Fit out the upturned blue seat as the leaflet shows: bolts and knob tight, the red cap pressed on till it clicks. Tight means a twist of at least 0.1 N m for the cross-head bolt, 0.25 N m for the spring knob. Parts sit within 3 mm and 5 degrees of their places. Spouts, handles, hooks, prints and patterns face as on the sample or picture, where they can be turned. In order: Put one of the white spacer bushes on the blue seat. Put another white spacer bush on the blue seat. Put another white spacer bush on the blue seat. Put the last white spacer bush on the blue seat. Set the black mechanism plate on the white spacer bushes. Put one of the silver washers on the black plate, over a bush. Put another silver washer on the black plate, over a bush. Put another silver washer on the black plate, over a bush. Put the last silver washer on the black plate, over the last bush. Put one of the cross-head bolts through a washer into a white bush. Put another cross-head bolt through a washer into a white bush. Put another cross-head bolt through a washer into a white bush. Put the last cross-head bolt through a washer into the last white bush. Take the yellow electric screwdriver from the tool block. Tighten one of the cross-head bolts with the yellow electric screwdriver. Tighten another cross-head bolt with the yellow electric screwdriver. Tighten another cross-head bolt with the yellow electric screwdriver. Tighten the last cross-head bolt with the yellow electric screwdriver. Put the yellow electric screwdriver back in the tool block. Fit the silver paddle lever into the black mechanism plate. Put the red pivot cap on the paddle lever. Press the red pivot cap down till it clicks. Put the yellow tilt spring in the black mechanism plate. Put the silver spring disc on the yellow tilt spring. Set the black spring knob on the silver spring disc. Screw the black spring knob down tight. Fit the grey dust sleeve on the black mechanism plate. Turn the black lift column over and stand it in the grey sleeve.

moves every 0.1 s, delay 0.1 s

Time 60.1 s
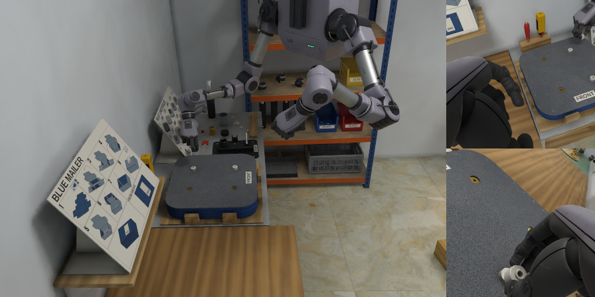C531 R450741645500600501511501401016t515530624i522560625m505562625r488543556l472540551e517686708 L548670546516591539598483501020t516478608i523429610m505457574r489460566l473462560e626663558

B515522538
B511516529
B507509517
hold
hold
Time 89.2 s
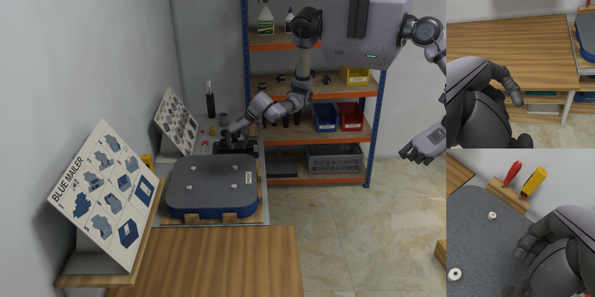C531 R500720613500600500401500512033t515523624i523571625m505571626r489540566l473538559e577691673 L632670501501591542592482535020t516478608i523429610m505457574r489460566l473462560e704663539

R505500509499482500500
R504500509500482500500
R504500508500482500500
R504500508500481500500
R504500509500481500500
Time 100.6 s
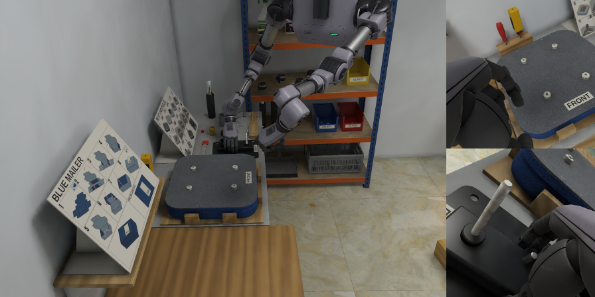C531 R496781711500600500499500400050t515513624i523578625m505579625r486578622l465581610e540678774 L532701575513594530599490488020t516478608i523429610m505457574r489460566l473462560e596644619

Ri498474494
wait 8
R500499501
R500493501
R500486500
R498474497
R495465493
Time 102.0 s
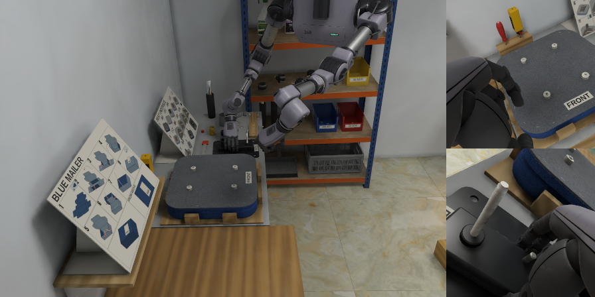C531 R497779712501600500499500400050t515513624i523578626m505578625r486578621l465580610e540677776 L532701575514594530599490488020t516478608i523429610m505457574r489460566l473462560e596645619

R493454484
R492451474
R490452465
R489457463500501500500
R489460462
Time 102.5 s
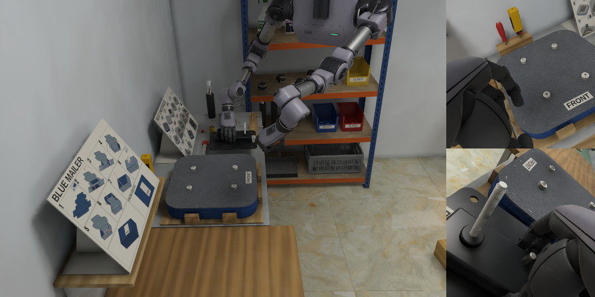C531 R494758702500600500499500400050t515513624i523577626m505578625r486578621l465580610e536672782 L532701575513594530599490488020t516478608i523429610m505457574r489460566l473462560e596645619

R488461459
R487468457
R486473453t505544486r500493499
R486481450500501500500
R486486448
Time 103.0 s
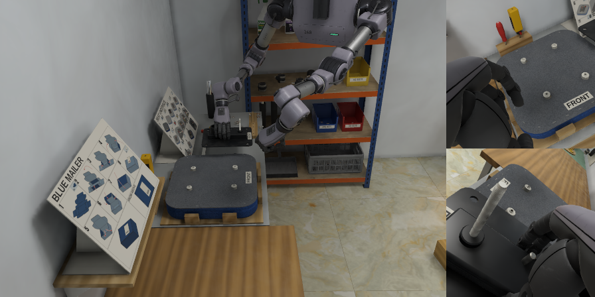C531 R487742680500600500498500400050t515513624i523577626m505578625r486578621l465580610e531679768 L532701575513594530599490488020t516478608i523429610m505457574r489460566l473462560e596645619

R486492448
R485494448500501501500
R485495447
R485494447t504545486i498476494m500486497r500494499
R484495447
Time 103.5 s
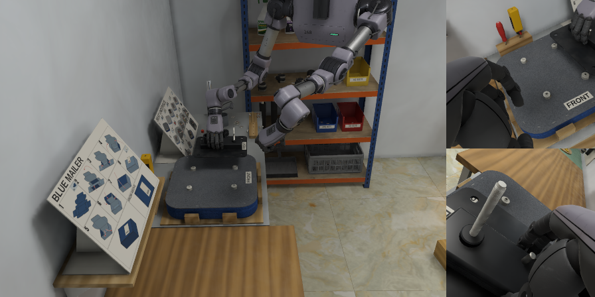C531 R480740655501600500496501400050t515513624i523578626m505578625r486578621l465580610e531688736 L532701575513594530599490488020t516478608i523429610m505457574r489460566l473462560e596645619

R484497447499501501500
R486506452
R489516459
R491521469
R492520478
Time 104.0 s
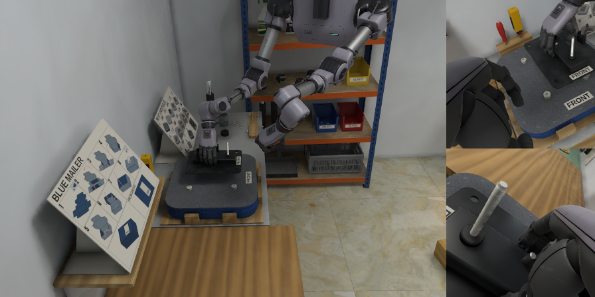C531 R472745627501600500495500400050t515513624i523578626m505578626r486578622l465580610e527682706 L532701575513594530599490489020t516478608i523429610m505457574r489460566l473462560e596645619

R494515489
R496510496
R497503499
hold
hold
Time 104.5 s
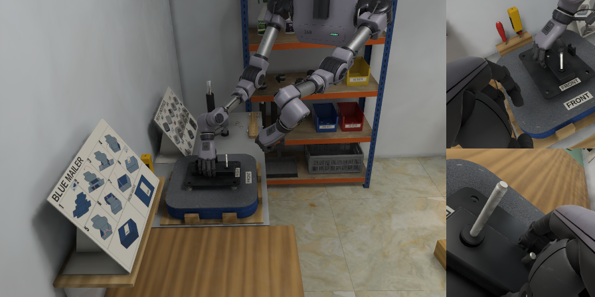C531 R470754622500600500495500400050t515513624i523578626m505578626r486578622l465580610e523676696 L532701575513594530599490488020t516478608i523429610m505457574r489460566l473462560e596645619

hold
hold
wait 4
R498496497500500499500
R498496496501500499500
R497496495501500499500
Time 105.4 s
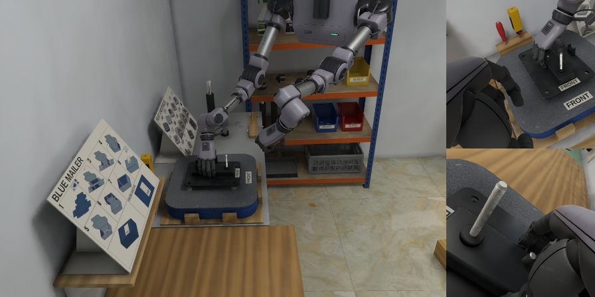C531 R470755621501600500495500400050t515513624i523578626m505578626r486578622l465580610e523676695 L532701575514594530599490488020t516478608i523429610m505457574r489460566l473462560e596645619

R497498496
R497499497500499499500
R498500498
R498500498
R498500499
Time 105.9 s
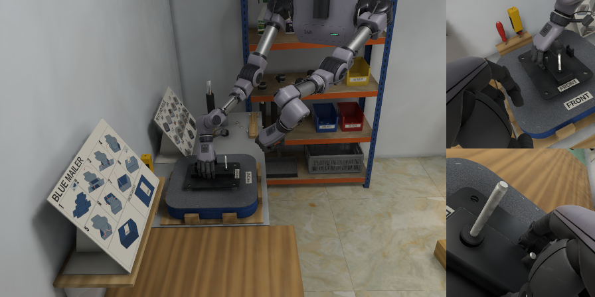C531 R469756620502600501496501400050t515513624i523578626m505578626r486578622l465580610e521672692 L532701575513594530599490488020t516478608i523429610m505457574r489460566l473462560e596645619

R499500499
R498499499
R498498499
R499499499
R499499500
R499499500
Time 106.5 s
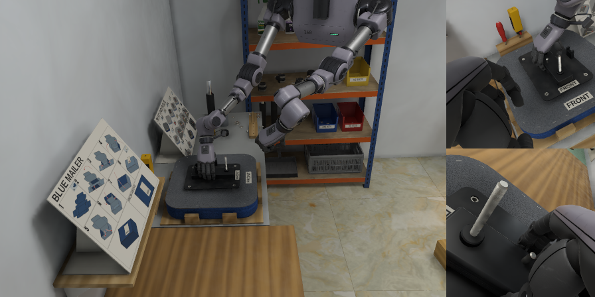C531 R469758620502600500496500400050t515513624i523578626m505578626r486578622l465580610e520671691 L532701575513594530599490488020t516478608i523429610m505457574r489460566l473462560e596644619

hold
hold
R499496500
hold
R499496499
hold
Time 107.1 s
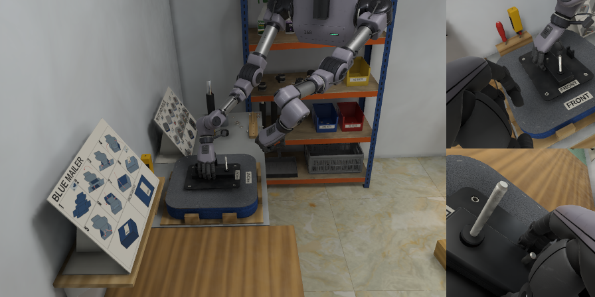C531 R469758621502600501496501400050t515513624i523578626m505578626r486578622l465580610e520672691 L532701575513594530599490488020t516478608i523429610m505457574r489460566l473462560e596645619

R499495499
hold
hold
hold
R498496499
R498501498t502524496i499487498m500493499r500497500
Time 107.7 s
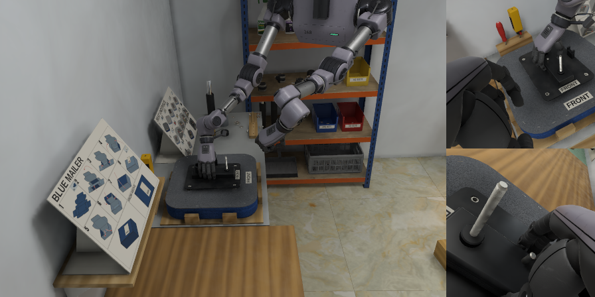C531 R470758621502600501496501400050t515513624i523578626m505578626r486578622l465580610e521672692 L532701575513594530599490488020t516478608i523429610m505457574r489460566l473462560e596645619

R498503498t500499500i500499500m500499500r500499500
Ri500501500m500501500r500501500l500501500
R501503501
Rt500501500i500502500m500502500r500502500l500502500
Rr500502500
